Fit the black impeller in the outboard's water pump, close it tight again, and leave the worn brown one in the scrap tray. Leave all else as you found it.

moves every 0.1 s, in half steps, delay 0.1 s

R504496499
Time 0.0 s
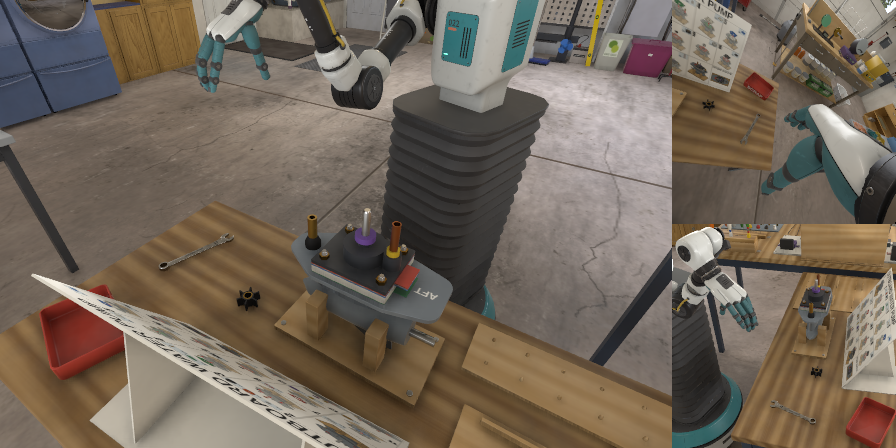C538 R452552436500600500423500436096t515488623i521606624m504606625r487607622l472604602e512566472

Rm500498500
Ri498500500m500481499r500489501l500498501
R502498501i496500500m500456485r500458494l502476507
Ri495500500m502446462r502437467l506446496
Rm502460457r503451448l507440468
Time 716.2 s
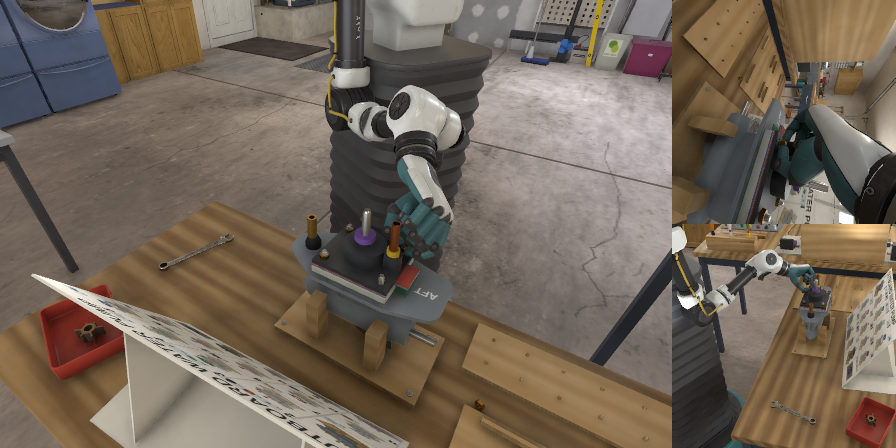C538 R522589353438570464551500414000t518536605i518558607m506543570r490540563l479540556e517575460

R504496499499600502500t501509495i502490494
R504496499499566502500t501503498i501497498m500500501r500500501l500500501
R503496499499524502500t501499500i500502500m500500502
R501498503500466500500t501497501i500504500
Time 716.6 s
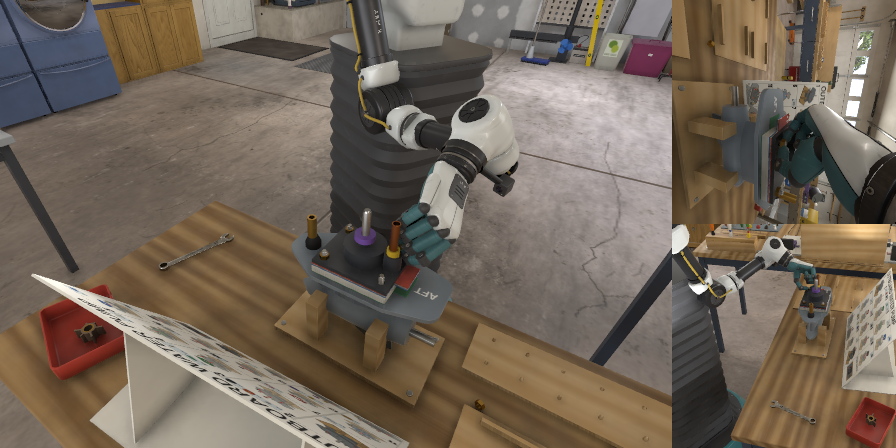C538 R522589354428570501499500400001t517535606i519558608m506543569r491540561l479540555e528570449

R501498504500424500500t500497501i499504500r500500501
R498498506500400500500
R497496503498396499500t500499499i499502500
R497496503498400499500m500500502r500500502l500499501
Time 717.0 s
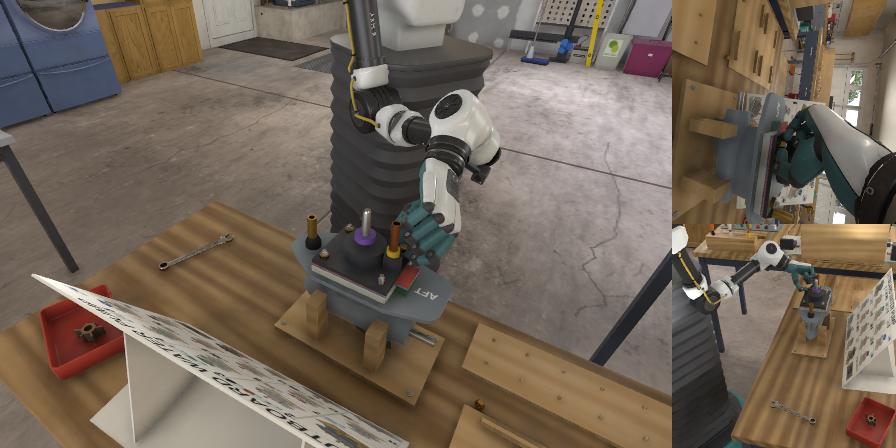C538 R523589353435570469544500410006t517531607i518562608m506543570r491540563l479540556e514575462

R499496502498406499500t500503500i500496500m500500505r499500503l500499504
R503496503500430500500t500504501i501495500
R504496501500460500500i501495500
Rt500503500i500500499
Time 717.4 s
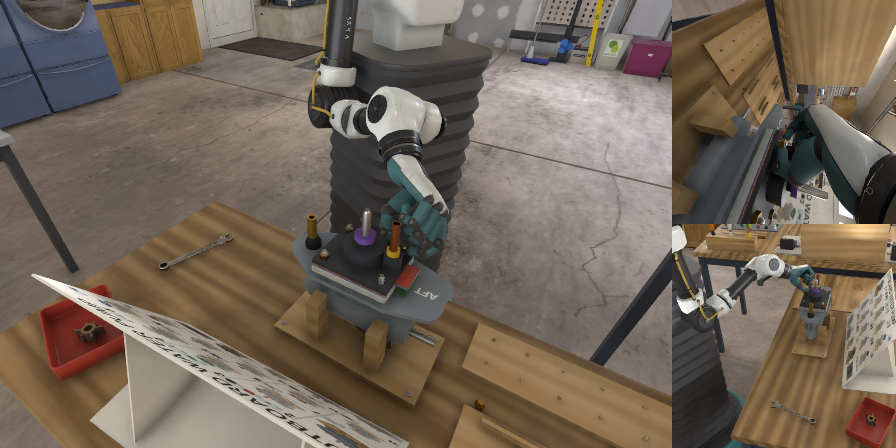C538 R523589352459569441582500443003t517533606i518561608m506543574r490540565l479539559e496575464

R504498501500502500500t500502498i500495497m500500499l500500499
R503498499501528498500t501508495i502490494m500500497r500501498l500500497
R503498499501560498500t501510494i502488494r500500497l501500497
R503498499502584501500t501507496i501492496m500500497r500500497
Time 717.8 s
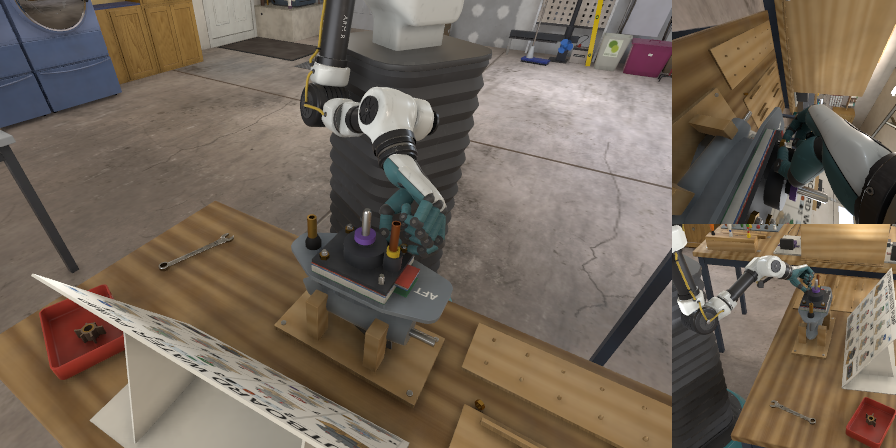C538 R523589352457570443580499439001t518535606i518558607m506543572r490540564l478539558e501575464

R504498499501598503500t501508496i502491495m500500497r500500497l501501498
R504498499501604503500t501509495i502489494m500500497r500500497l501500498
R503498499499608502500t501511494i502488493m500500497l500500498
R503498499497586501500t501506497i501494497m500500499r500500499
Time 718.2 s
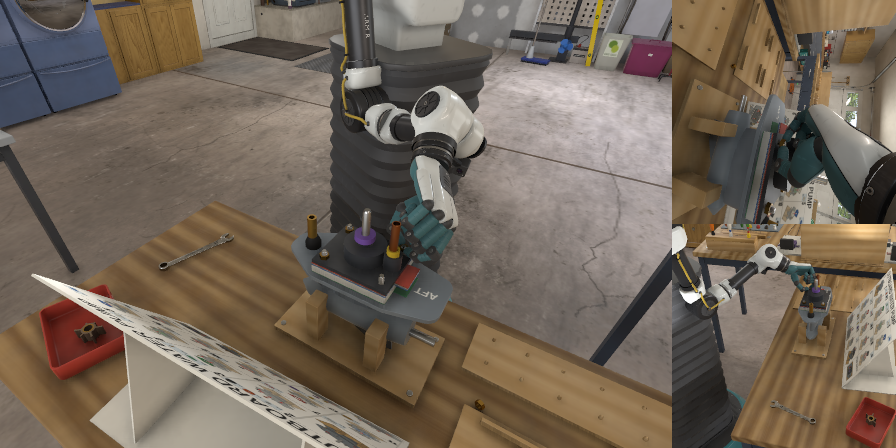C538 R522589353431570480529500404001t517535606i518558607m506543569r490540561l479540555e523573455

R502496501497552501500t500501500i500501500m500500502r500500501l500500501
R504498501500500500500t500498500i500503500
R501498503502448501500t500496501i499504500
R499498504500410500500r500500501
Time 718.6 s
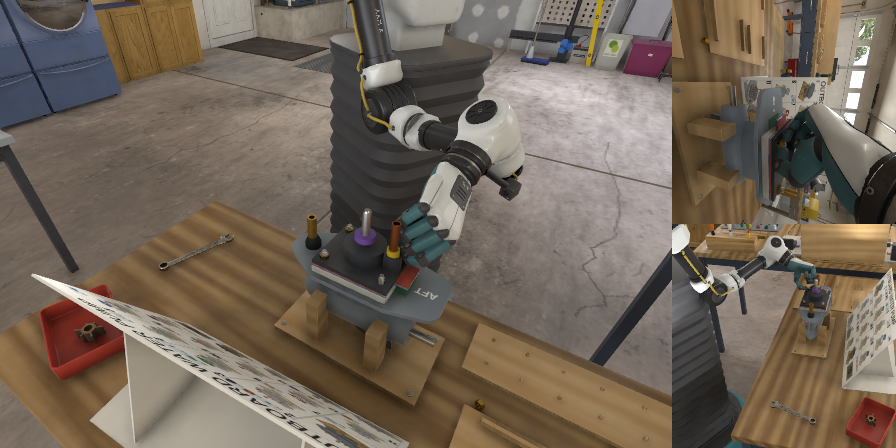C538 R523589354428570497505500400004t517533606i518560607m506543570r490540562l479540555e526571452

R496496505500396500500t501499500i500502500
R498496506498398499500m500500501r500500501l500500501
R499496504498404499500t500500499i500501500m500500502r500500502l500500502
R501496503498416499500m500500503r500500502l501499502
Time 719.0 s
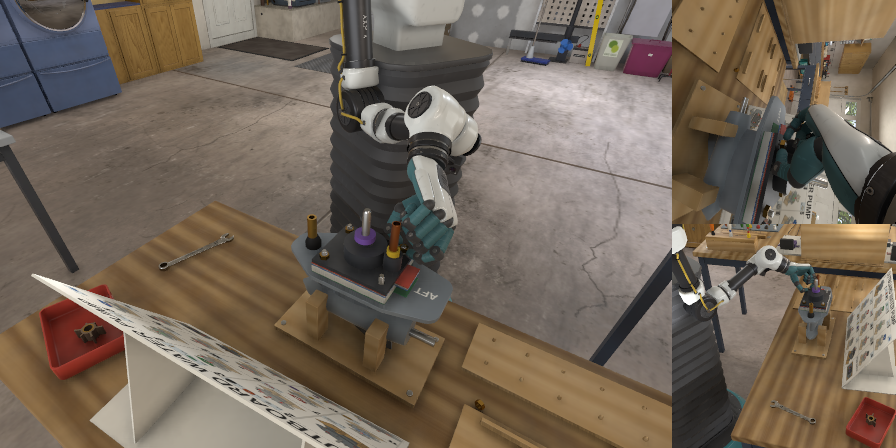C538 R523589353441570459557500418007t518531606i518562607m506543570r490540562l479540556e512575462

R502496501500448500500m500500503r500500502l501499502
Rr500500502l500500502
R504498501t500500501
R504498501500498500500
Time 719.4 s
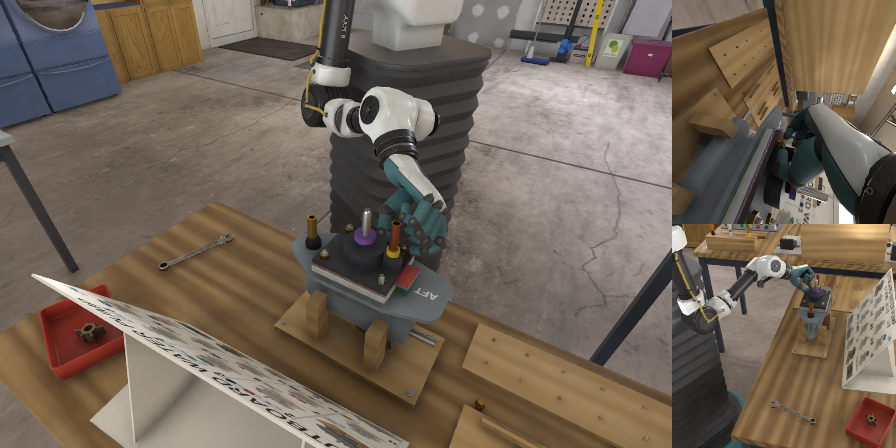C538 R523589352461569439584500445008t517531606i518563608m506543574r490540565l479539559e494574463

hold
hold
hold
hold
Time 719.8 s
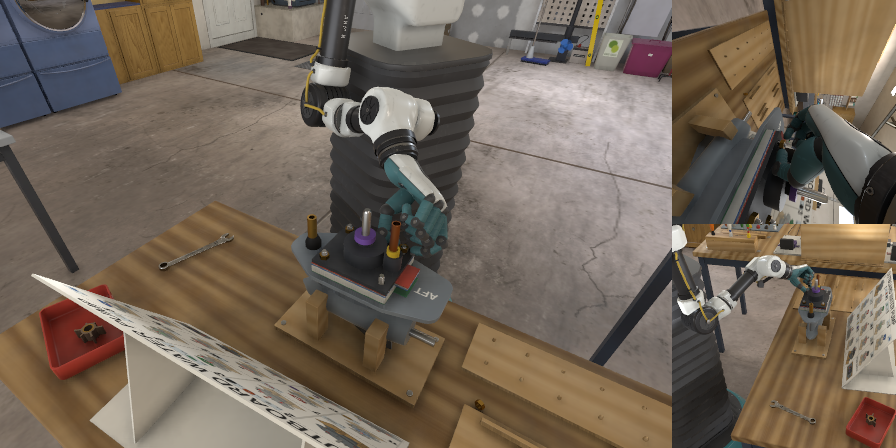C538 R524589352461569439584500446008t517531607i518563608m506543574r490540566l478539559e494574463

R501498503500498500500t500505500i500495500
R501498503500494500500
R502496501500496500500i501495500
R502496501500506500500t500498500i500499500
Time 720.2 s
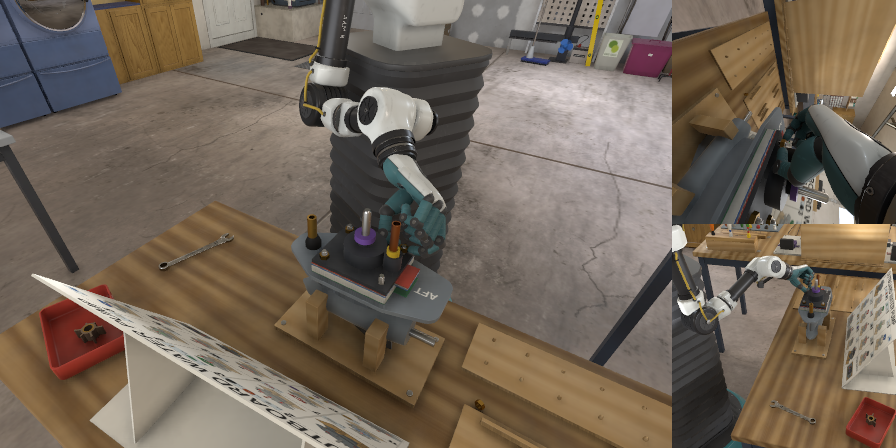C538 R523589352462569439585500447003t517534607i518560608m506543574r490540566l478539559e492574464

R503498499500536500500t500503497i501495497m500500499r500501499l501500499
R503498499500564500500t501510494i502489494m500500497r500500497l501500497
R504498499502588501500t502514492i503486491
R504498499502600501500t502512493i503487492m500500497r500500497l501500497
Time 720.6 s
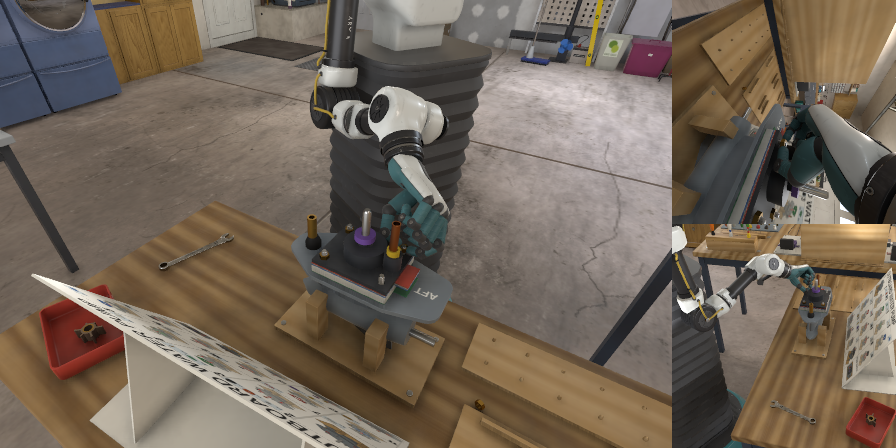C538 R523589352448570450569500427000t517535605i518558607m506543572r490540564l479539557e509575463

R504498499499606502500t502513494i503485492m500500497r500500497
R504496499499606502500t502512495i503487493l500500498
R504496499497580501500t501505498i501494497m500499500r499500500l500500499
R504496499499542502500t500500499i500501500m500500502r500500502l500500501
